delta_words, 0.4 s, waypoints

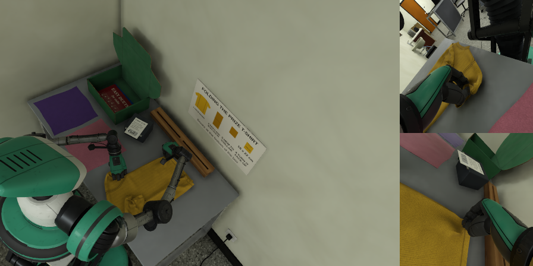R 117 1514 829, -1 100 2, -53 -2 85, 0, tips 17 48 121, 16 59 126, 4 51 123, -13 50 122, -27 52 109. L -135 1519 697, 0 100 0, -33 0 95, 0, tips 17 -49 119, 20 -61 125, 4 -55 123, -13 -55 122, -27 -57 109. Base. Camera 1534, 16 82 54, 98 -19 0

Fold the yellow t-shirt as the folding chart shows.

R right 2 up 3 near 1 tipaway 0t502521488i503479492m500496498r500501500l499502500 L right 3 up 9 near 4 ccw 1 tipleft 1t502482490i500519493m500504498r500501500l500500500 B500500501
